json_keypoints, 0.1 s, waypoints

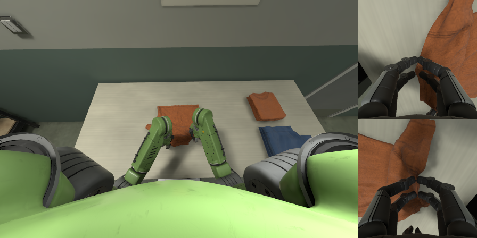R 345 -106 77, -1 1 -100, -94 -35 0, 0, tips 18 -10 143, 18 6 142, -18 7 143, -18 -9 143. L 305 73 78, 0 -1 -100, 98 -19 0, 0, tips 19 6 148, 18 -6 148, -18 -11 147, -18 12 147. Base. Head 0 63. Camera 97 0 803, 45 0 -89, 0 -100 0
{"right": {"points": [346.0, -106.4, 196.5, 354.6, -102.3, 76.5, 335.8, -109.3, 76.6], "thumb": [18.4, -10.1, 143.5], "index": [18.4, 5.8, 142.1], "middle": [-18.4, 7.4, 142.8], "ring": [-18.4, -8.6, 143.0]}, "left": {"points": [305.0, 73.2, 197.6, 314.7, 70.7, 77.6, 295.1, 74.4, 77.6], "thumb": [18.5, 6.4, 148.0], "index": [18.4, -6.0, 148.0], "middle": [-18.4, -11.3, 146.7], "ring": [-18.4, 11.5, 146.8]}, "base": [0.0, 0.0, 0.000], "head": [-0.001, 1.098]}

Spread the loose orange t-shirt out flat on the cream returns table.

{"right": {"points": [346.9, -106.6, 196.0, 355.6, -102.5, 76.0, 336.9, -109.4, 76.1], "thumb": [18.4, 14.3, 129.0], "index": [18.4, -26.7, 119.8], "middle": [-18.4, -27.5, 118.6], "ring": [-18.4, 26.5, 118.8]}, "left": {"points": [305.8, 73.1, 197.0, 315.7, 70.6, 77.1, 296.1, 74.4, 77.0], "thumb": [18.5, 0.6, 144.7], "index": [18.4, 1.1, 143.9], "middle": [-18.4, -4.3, 144.7], "ring": [-18.4, 4.5, 144.8]}, "base": [-21.0, 0.5, 0.000], "head": [-0.001, 1.093]}
